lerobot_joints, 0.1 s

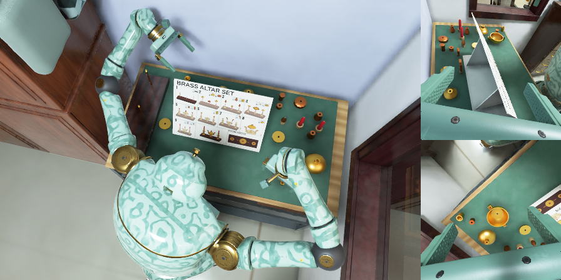R joints 147 50 -90 114 -104 134 -161, 423 -217 336, 0 0 -100, 0 100 0, 110. L joints 118 65 -74 65 -78 123 -109, 559 364 358, 6 -87 -49, -100 -7 1, 110. Torso joints 163. Base. Camera 83 -229 1444, 25 24 -94, 65 -76 -2
{"right_j1.pos": 146.5, "right_j2.pos": 50.1, "right_j3.pos": -90.4, "right_j4.pos": 113.7, "right_j5.pos": -104.3, "right_j6.pos": 134.4, "right_j7.pos": -161.3, "right_grip.pos": 100, "left_j1.pos": 117.8, "left_j2.pos": 64.6, "left_j3.pos": -74.2, "left_j4.pos": 64.7, "left_j5.pos": -78.3, "left_j6.pos": 123.3, "left_j7.pos": -109.2, "left_grip.pos": 100, "t1.pos": 163.3, "forward.pos": 0.0, "left.pos": 0.0, "turn_left.pos": 0.0}

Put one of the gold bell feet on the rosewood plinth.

{"right_j1.pos": 146.5, "right_j2.pos": 50.1, "right_j3.pos": -90.4, "right_j4.pos": 113.7, "right_j5.pos": -104.3, "right_j6.pos": 134.4, "right_j7.pos": -161.4, "right_grip.pos": 100, "left_j1.pos": 116.5, "left_j2.pos": 62.7, "left_j3.pos": -73.4, "left_j4.pos": 63.7, "left_j5.pos": -78.6, "left_j6.pos": 117.0, "left_j7.pos": -104.2, "left_grip.pos": 100, "t1.pos": 163.3, "forward.pos": 0.1, "left.pos": 0.1, "turn_left.pos": 0.0}
